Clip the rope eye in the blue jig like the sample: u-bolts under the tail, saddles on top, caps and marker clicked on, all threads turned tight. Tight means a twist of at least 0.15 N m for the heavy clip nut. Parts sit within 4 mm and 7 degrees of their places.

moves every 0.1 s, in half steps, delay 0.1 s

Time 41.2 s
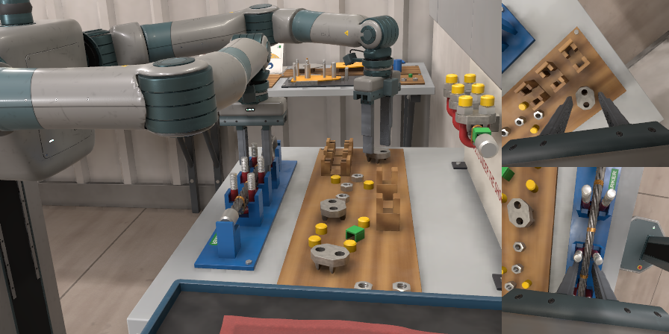C519 R498605527500600499402500520032e472540447 L569606573500600500569500573063e505535630

R497466497 L497506497500500500460
R496450499 L497498497500500500460
R497438497 L496496499500500500460
R501426496 L497496497500500500490
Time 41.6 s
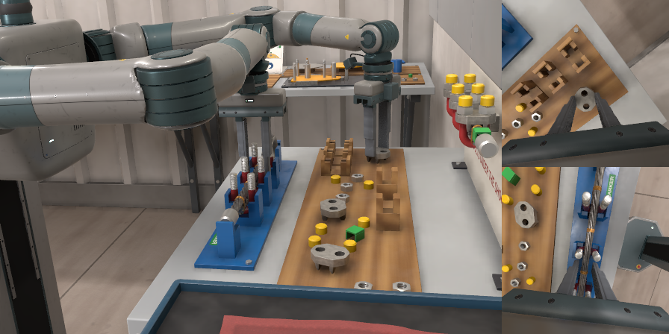C519 R498598527500600499402500520032e471536447 L569607573500600500569500573045e505535629

R509416489500500500503 L497496497500500500490
R531414468500498500500 L498496499500500500490
R558424442500494500516 L498494499
R583458418500490500500 L498480499
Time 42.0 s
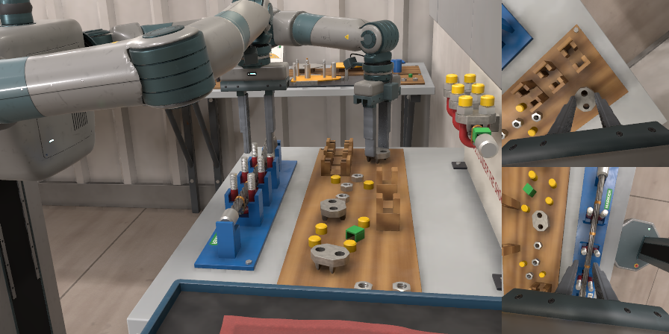C519 R502584523500600500402500519050e470528446 L569607573500600500569500573045e505535629

R597498404500486500513 L497462497
R602532400500484500500 L497444497
R601550402500484500500 L496440499
R593560408498486499500 L496454502
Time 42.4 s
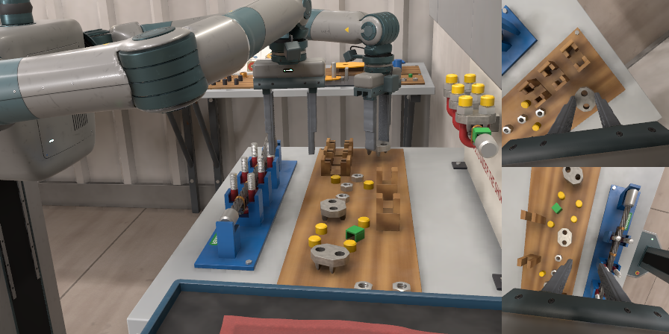C519 R520587507499600500401499511063e468531440 L569600573500600500569500573045e504532629

R580564421500488497500
R558562442500492497500
R535556464
R514540483
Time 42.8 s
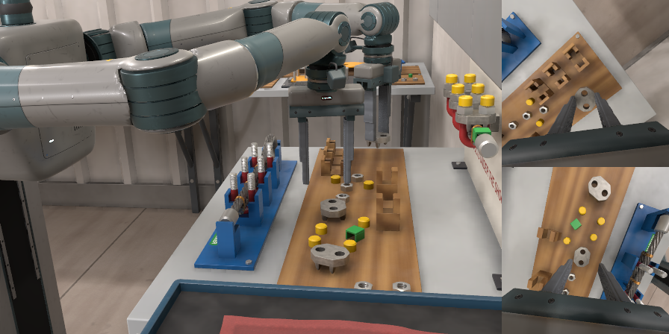C519 R531597496499600500400499505063e468537439 L569598573500600500569500573045e504531629

R502524494
hold
hold
hold
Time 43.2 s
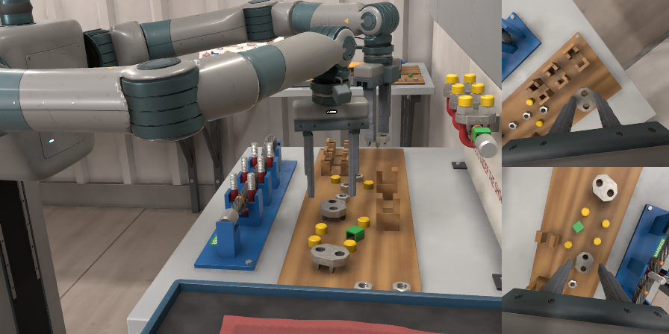C519 R532601495500600500400500505063e468539438 L569598573500600500569500573045e504531629

hold
R500516500500502500500
R502532501500504500500
R500540500500504500500
R500532500
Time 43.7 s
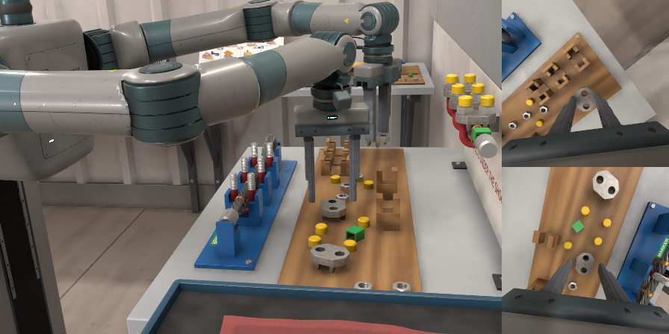C519 R532605495500600500400500507063e468542439 L569598573500600500569500573045e504531629

R497520497
R497508497500502500460
R497500497500500500460
R498498499500500500460
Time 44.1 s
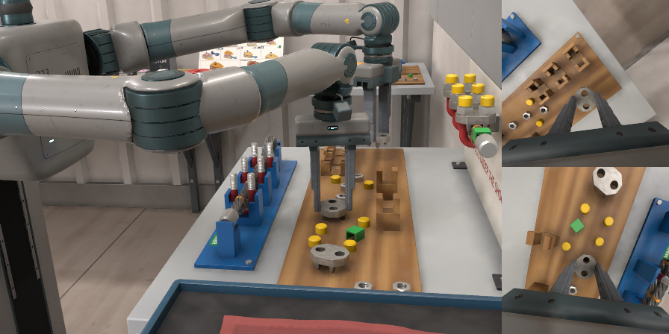C519 R532608495499600500400499507045e468543439 L569598573500600500569500573045e504531629

R498498499500500500490
R498498499501500498490
R497498500501500498490
hold
hold
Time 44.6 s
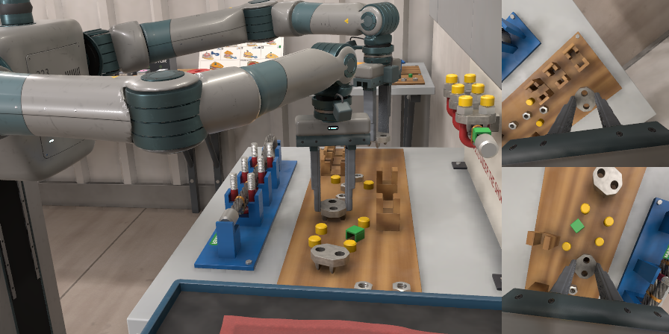C519 R532608495500600500400500507045e468543439 L569598573500600500569500573045e504531629

R496494499
R496480499
R496460499
R492424504500498500500
R482394509498492499500
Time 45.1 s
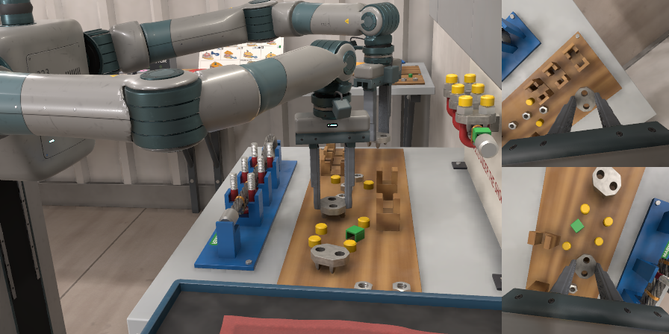C519 R532604495500600500400500507045e468540439 L569598573500600500569500573045e504531629

R465382521500466500500
R449388528500438500500
R437414536499418502500
R433436538500412500500
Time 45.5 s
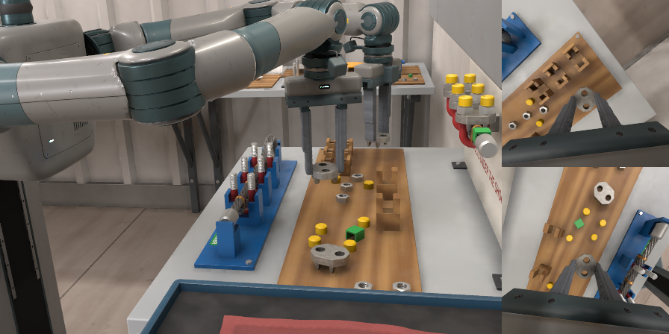C519 R527586499500600500401500484045e467530438 L569598573500600500569500573045e504531629

R429458540499410502500
R427470541502408501500e496472499
R425480545500408503500e494466501
R422486545500410503500e496470502
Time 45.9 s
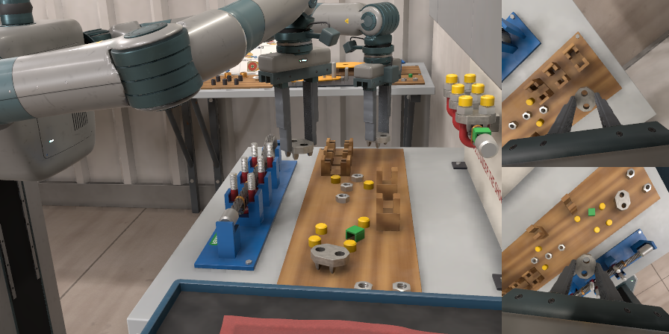C519 R515579506500600500424500435045e466525438 L569598573500600500569500573045e504531629

R420488548500414500500e501488506
R417492548500420500500
R426500543500436500500
R439510533500456503500
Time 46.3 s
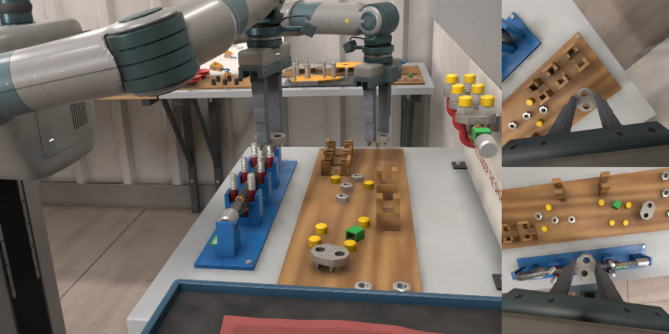C519 R502577515501600499465500406045e466523439 L569598573500600500569500573045e504530629

R461514520500476503500
R480514509
R492508501
hold
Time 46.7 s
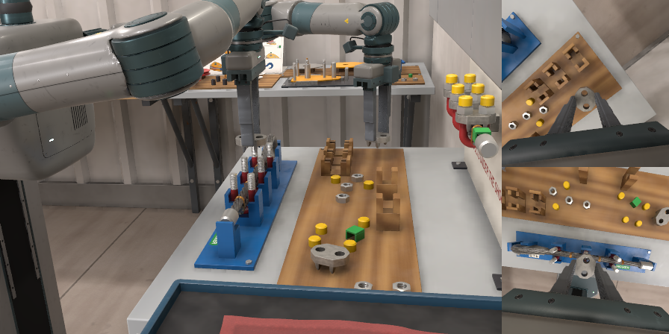C519 R496580518500600499479499402045e467525440 L569598573500600500569500573045e504530629

hold
hold
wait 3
R498508499
R501518498
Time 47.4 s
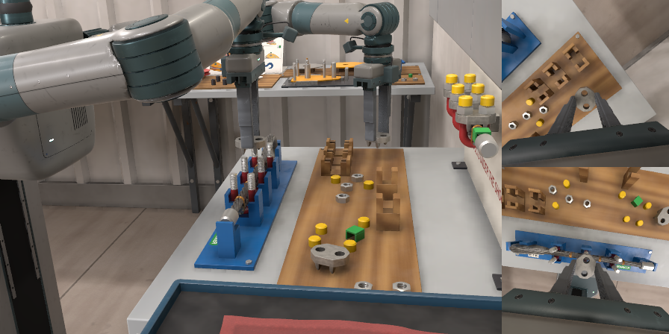C519 R496580518500600499479499402045e467526440 L569598573500600500569500573045e504530629

R501530498
R498536499
R497546497
R496552499
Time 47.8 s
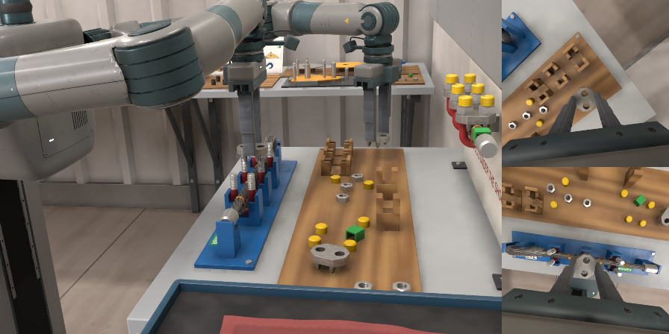C519 R496585518500600499479499402045e468528440 L569598573500600500569500573045e504530629

R497548497
R496538499
R498520499
hold
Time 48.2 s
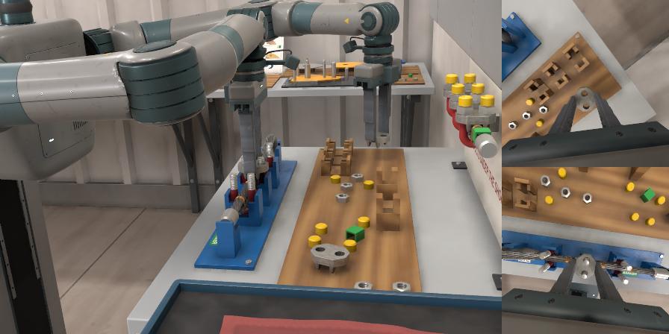C519 R496594518500600500479499402045e468534439 L569598573500600500569500573045e504530629

hold
hold
R496498499501500498510 L493476496
R496496499 L484458492500504500500
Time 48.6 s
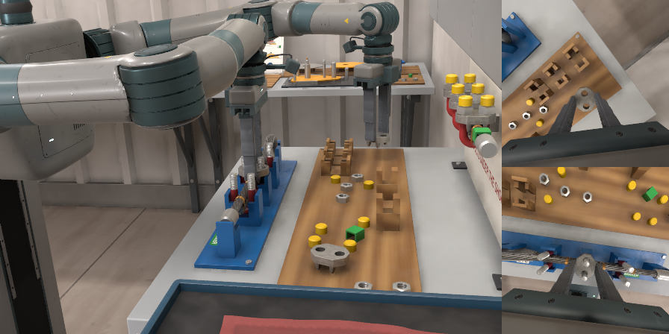C519 R496595518500600500479499402046e468535439 L569598573500600500569500573045e504530629

L461440481498524499500
R497492497 L437436469500550500500
R498480499 L422446462500570500500
R501462496 L418458461500580500500
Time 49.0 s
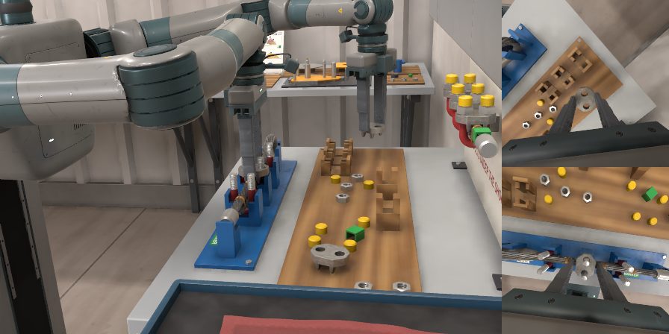C519 R496594518500600500479500402055e468534438 L562589570500600500580500560045e503526632

R508440478 L421472461500584500500
R518426453500502500500 L422478462500586500500
R534436414500508500500 L427482463502588501500
R546462380500514500504 L430484466502588501500e500492497
